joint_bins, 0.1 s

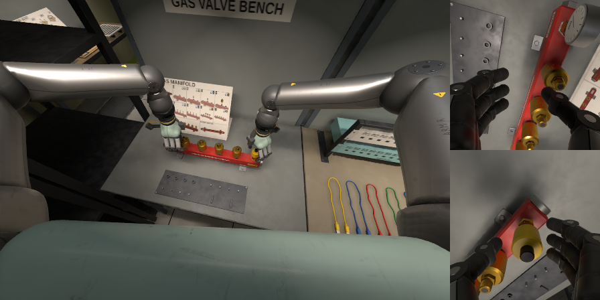R joints 94 25 -117 96 -64 2 -56, 521 -125 131, -1 1 -100, -81 -59 0, 58, tips 0 -40 145, 23 36 146, 0 36 147, -23 36 147. L joints 99 41 -114 102 -71 3 -30, 523 233 180, 0 0 -100, 100 0 0, 41, tips 0 31 145, 23 -29 147, 0 -28 146, -23 -29 146. Torso joints 898. Base. Head 2 57. Camera 127 4 751, 54 2 -84, 4 -100 0

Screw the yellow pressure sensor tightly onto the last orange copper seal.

134 126 120 131 135 132 93 107 128 127 128 128 128 128 128 127 128 128 127 128 128 128 128 128 128 128 128 83 128 128 128 128 128 128 128 128 128 128 128 128 127 128 128 128 128 128
